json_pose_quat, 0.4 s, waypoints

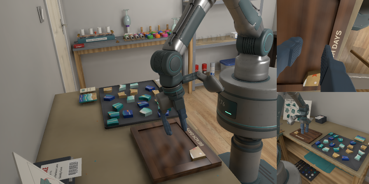R 529 243 63, -21 1 -98, -97 12 21, 40. Base. Camera 856 878 515, -25 -88 -40, -95 30 -8
{"arm": {"position": [0.529, 0.243, 0.063], "rotation": [0.074, 0.659, -0.745, -0.072], "gripper": 0.040}, "base": [0.000, 0.000, 0.000]}

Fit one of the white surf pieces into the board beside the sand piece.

{"arm": {"position": [0.550, 0.095, 0.064], "rotation": [0.074, 0.631, -0.768, -0.078]}}
